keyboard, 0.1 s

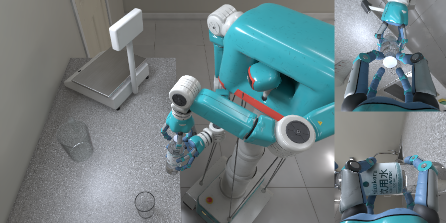R 25 833 488, -82 -1 -57, 38 73 -56, 73, tips 0 -45 123, 46 0 123, 0 41 122, -40 0 123. L 35 708 490, -6 100 -1, 100 6 -1, 38, tips 0 25 123, 26 0 123, 0 -26 123, -27 0 123. Camera 1861, 0 76 65, 100 0 0

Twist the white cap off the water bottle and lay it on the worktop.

R> x15 ring -1 0 0 L> a1 f3 x9 thumb 0 -1 0 index -1 0 0 middle 0 1 0
